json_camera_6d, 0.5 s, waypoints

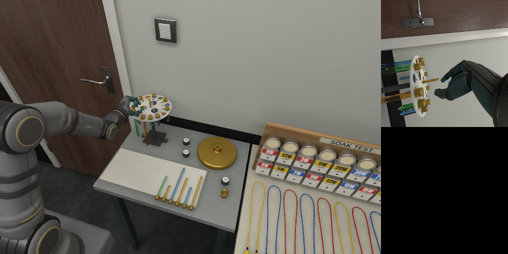R -203 -78 930, 54 6 84, -20 -96 20, 11, tips 12 22 105, 13 56 106, 6 35 61. Base. Camera 847, 1 -72 -69
{"arm": {"position": [-0.203, -0.078, 0.930], "rotation": [-0.814, 0.282, 0.507, -0.205, -0.957, 0.205], "gripper": 0.011, "thumb": [0.012, 0.022, 0.105], "index": [0.013, 0.056, 0.106], "middle": [0.006, 0.035, 0.061]}, "base": [0.000, 0.000, 0.000]}

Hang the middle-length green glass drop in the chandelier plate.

{"arm": {"position": [-0.167, 0.038, 0.898], "rotation": [-0.751, -0.272, 0.602, 0.376, -0.925, 0.052], "gripper": 0.011, "thumb": [0.012, 0.022, 0.105], "index": [0.013, 0.055, 0.105], "middle": [0.006, 0.036, 0.062]}, "base": [0.000, 0.000, 0.000]}
